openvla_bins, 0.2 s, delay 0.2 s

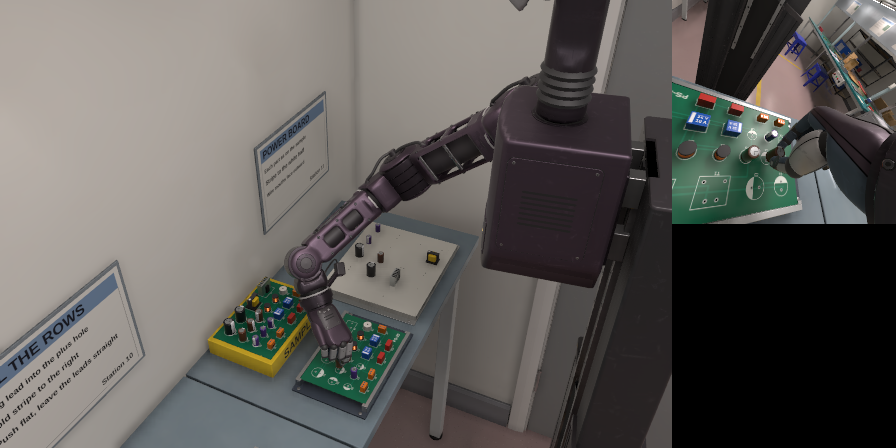R 6 257 1242, 3 81 59, 54 48 -69, 4, tips 13 27 104, 13 51 105, 6 38 52, -8 36 47, -18 35 43. Base. Camera 1792, -3 -81 -59

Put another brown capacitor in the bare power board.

128 129 128 127 129 127 0 128 128 128 128 128 128 128 128 128 128 128 128 128 128 128 128 128 128
